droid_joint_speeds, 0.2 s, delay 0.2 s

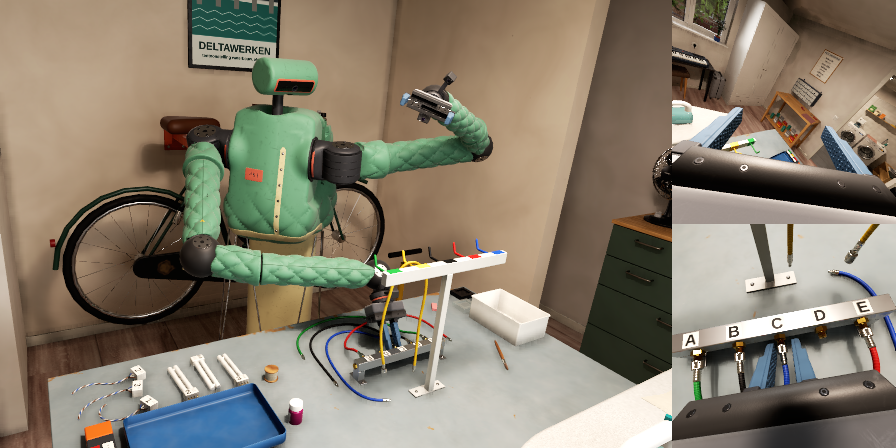R joints 66 -16 -101 92 -153 79 73, 515 498 44, 54 35 -76, 64 -77 10, 22. L joints 81 122 -43 143 79 -31 -119, 448 502 685, 99 -11 -7, -9 -95 29, 110. Torso joints 709. Camera 1735 473 784, -94 -13 -31, -16 98 8

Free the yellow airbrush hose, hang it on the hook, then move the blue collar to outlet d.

[-0.63, 0.44, 0.50, 0.07, 0.24, -1.43, 0.15, 0.80, 0.01, 0.02, -0.03, 0.00, 0.01, 0.02, -0.02, 0.00, 0.003]
